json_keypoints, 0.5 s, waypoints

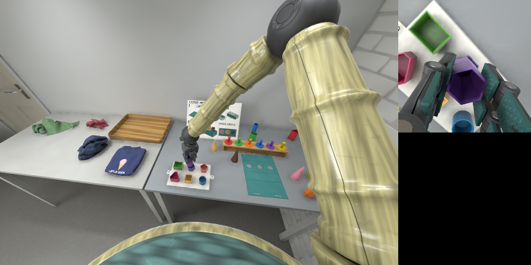R 619 133 923, 15 9 -98, 51 -86 0, 33. Base. Camera 134 10 1570, 74 10 -66, 13 -99 0
{"arm": {"points": [600.6, 122.4, 1041.3, 604.9, 156.2, 923.2, 632.2, 110.5, 923.1]}, "base": [0.0, 0.0, 0.000]}

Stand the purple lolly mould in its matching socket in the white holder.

{"arm": {"points": [601.2, 116.6, 1035.2, 607.6, 147.0, 917.1, 631.1, 107.8, 917.1]}, "base": [0.1, 0.0, 0.000]}
